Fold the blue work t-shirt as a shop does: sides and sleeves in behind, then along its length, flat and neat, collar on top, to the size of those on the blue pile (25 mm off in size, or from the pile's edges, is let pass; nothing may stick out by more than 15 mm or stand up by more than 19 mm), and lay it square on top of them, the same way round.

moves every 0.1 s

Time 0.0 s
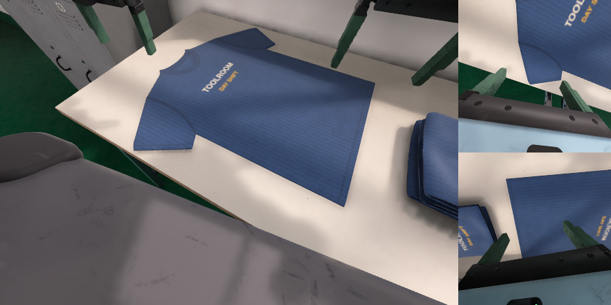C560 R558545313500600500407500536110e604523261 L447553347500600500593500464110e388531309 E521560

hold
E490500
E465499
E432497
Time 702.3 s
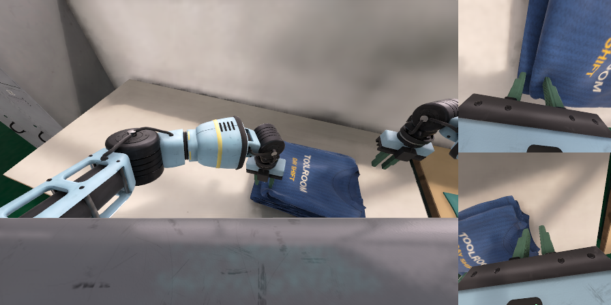C552 R626624332500600500594500465020e641553258 L532640323510599496594489467036e453573305 E500552

L501502499
L502501499500500501491
L502501499
L502502499500500501490
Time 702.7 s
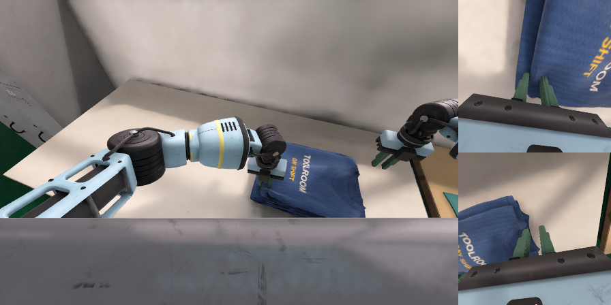C552 R626624332500600500594500465020e641553258 L533640323510599496594489467023e454573305 E500552

L502502499500500500490
L502502499500500500496
L503502499
L503502499
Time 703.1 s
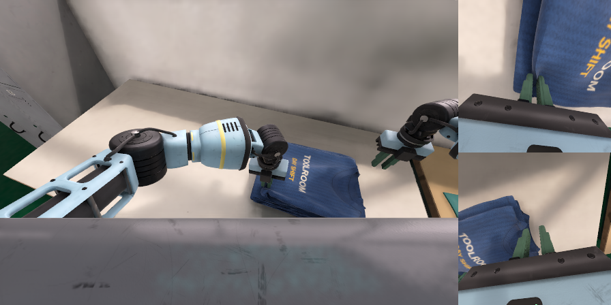C552 R626624332500600500594500465020e641553258 L534640323510599496594489467010e455573304 E500552

hold
hold
hold
R497496503 L501502499500500501495
R495492506501501500503 L501502499501499501495
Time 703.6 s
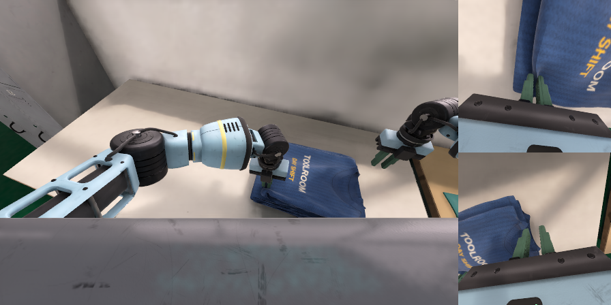C552 R625623333500600500594500465022e641553259 L534640323509599496594490467004e455573304 E500552

R493491508
R493491507 L501501499500500500500
R493491507 L501500499499500497500
R494491507500500500503 L500499499498500495500
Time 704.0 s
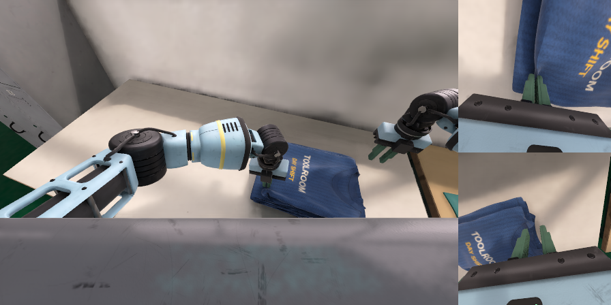C552 R622619336500600501594500465026e640552261 L534640323512599496594487468004e454573304 E500552

R493491507 L499498500497500494500
R493491507 L499497501497500493500
R493491507 L497498501497500493500
R493491507500500500503 L494499501497500493500
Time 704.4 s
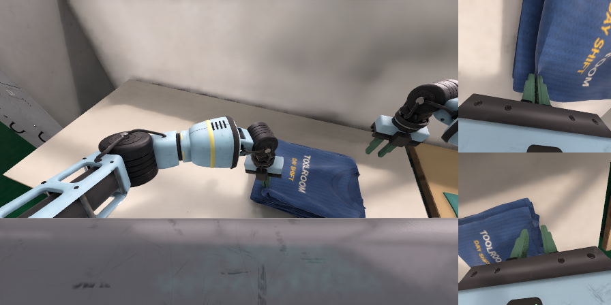C552 R620616339500600501594500465026e638552264 L534639323520598492592478469004e449574305 E500552

R493491507 L493500502497500492500
R493491507 L492500502498500492500
R493491507 L492500502498500493500
R494492506 L493499502497500493500
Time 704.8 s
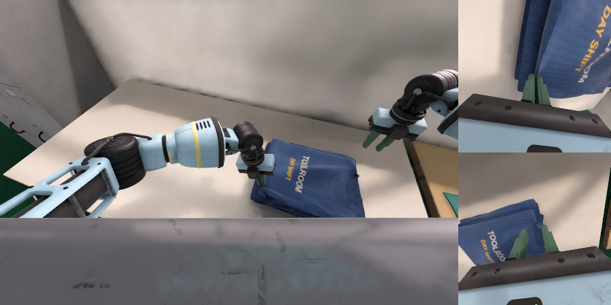C552 R616611342500600501594500465029e637552267 L530639324532594488589466470004e441577304 E500552

R496496504
hold
R500500500
hold
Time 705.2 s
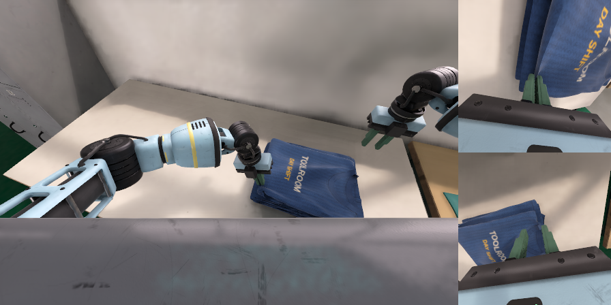C552 R615611343500600501594500465029e636551268 L530639324534593487588463470004e438578304 E500552

hold
hold
R500500500499499500500 L497499501500500499506
L495497501500501499516
L495496501
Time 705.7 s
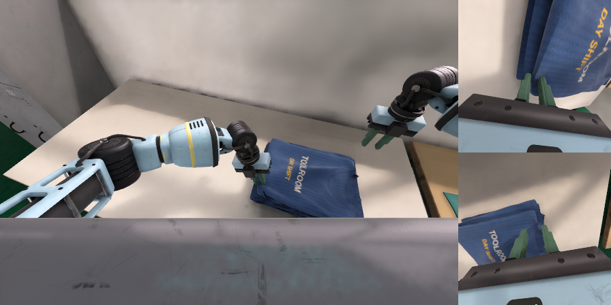C552 R616610343500600500594500465029e636551268 L528638324535593487588463470020e437578304 E500552

L496496502
R500501499 L494496503501500503500
L492495503502500506500
L491494503502500506500
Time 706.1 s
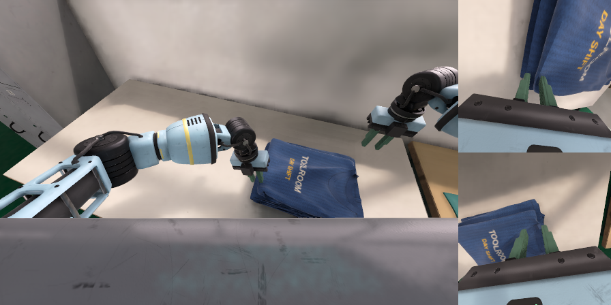C552 R615611343500600500594500465029e636551268 L526637325532594488589465469020e436576305 E500552

R500500500 L492492503502500507505
L496482500503500509500
L501472495504501510504
L504468493505501511500
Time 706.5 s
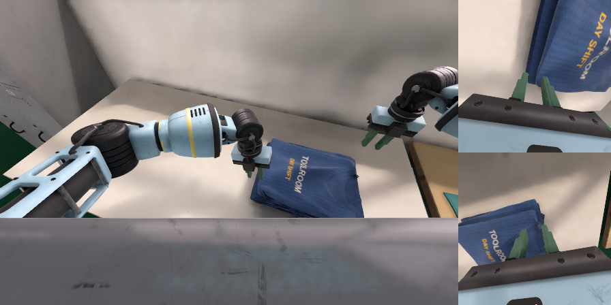C552 R616611342500600500594500465029e636551268 L524631325521597492592477468028e439569307 E500552

L504468494505501512500
L504467494504501512500
L503469494503501511500
L502481496502500507500
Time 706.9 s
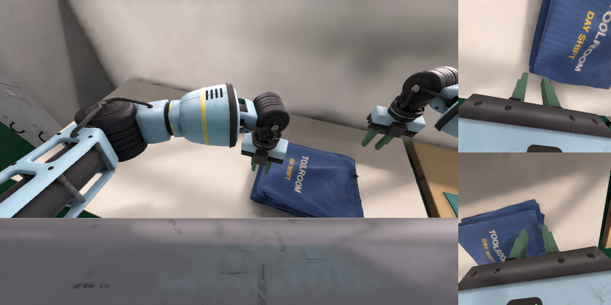C552 R615611343500600500594500465029e636551268 L525615322502600499594497465028e447558310 E500552

L501494499501500503503
L500500500
hold
hold
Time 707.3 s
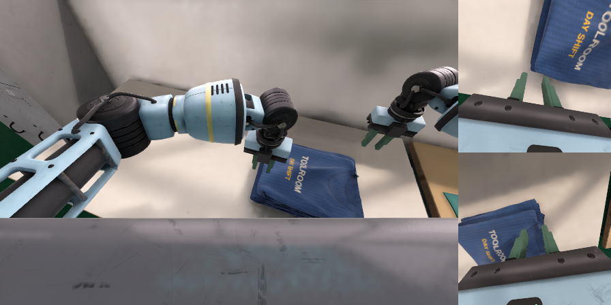C552 R615611343500600500594500465029e636551268 L526613322500600500594500465031e449556310 E500552

hold
R492507482500500500481
R483515465500500500480
R480518457
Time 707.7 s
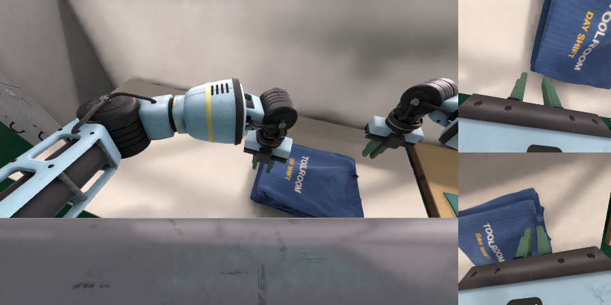C552 R612614335500600500594500465012e639552263 L526613322500600500594500465031e449556310 E500552

R480518457500500500496
R479518458
R479518458
R480518458
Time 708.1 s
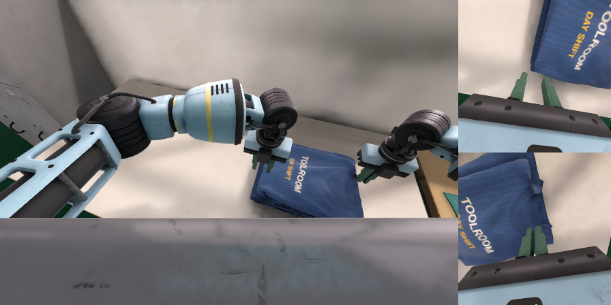C552 R602622314501600500594499465005e643552252 L526613322500600500594500465031e449556310 E500552

R480518457
R480518457
R481518461500500501504
R488520476500500501504
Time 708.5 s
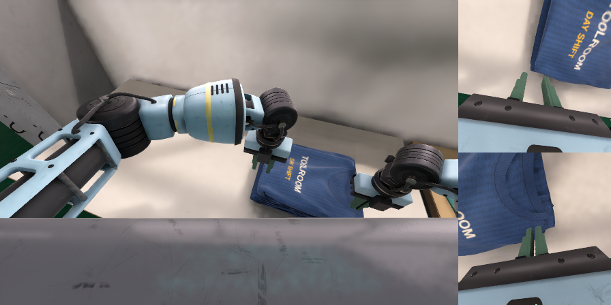C552 R594630297500600500594500465009e645551245 L526613322500600500594500465031e449556310 E500552

R496522492499500500504
R500523500e498505508
R501521501500500500500
R500512501
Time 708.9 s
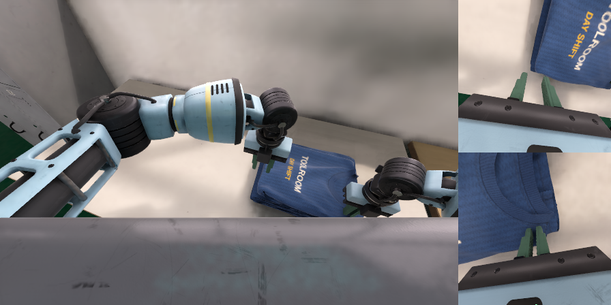C552 R594639297500600500594500465009e644553247 L526613322500600500594500465031e449556310 E500552

hold
R500500500500500500497
hold
hold
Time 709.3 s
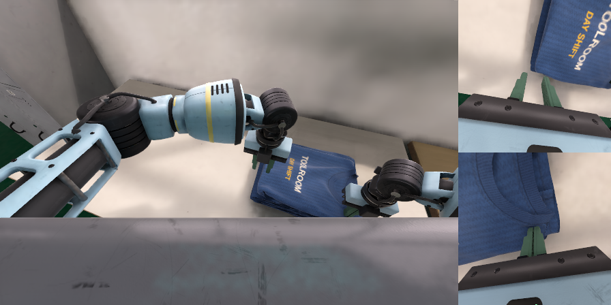C552 R594640297500600500594500465001e644554247 L526613322500600500594500465031e449556310 E500552

R500500500500500500506
hold
R500500500500500500497
hold
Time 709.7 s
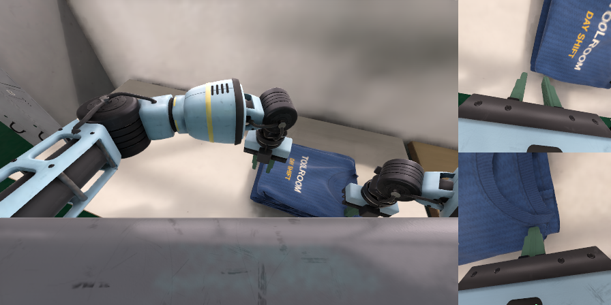C552 R594640297500600500594500465000e644554247 L526613322500600500594500465031e449556310 E500552

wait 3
R500501500
hold
R500501500
R500501500
hold
R500501500
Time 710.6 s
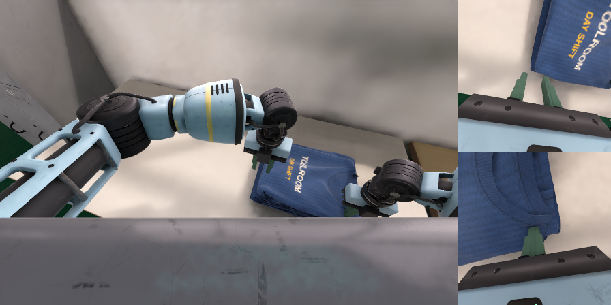C552 R594640297500600500594500465000e644554247 L526613322500600500594500465031e449556310 E500552

hold
hold
hold
R500501500
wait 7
R501501500
R503501501
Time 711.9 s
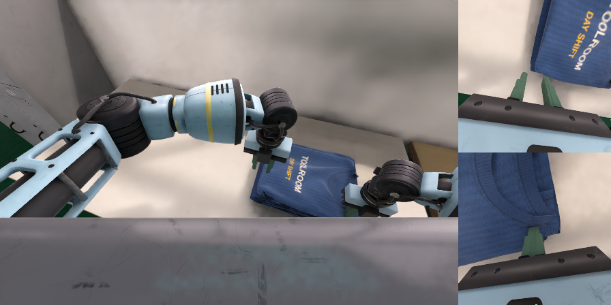C552 R594641297500600500594500465000e644554247 L526613322500600500594500465031e449556310 E500552

R506501501
R507500502
R508500502
R508501502
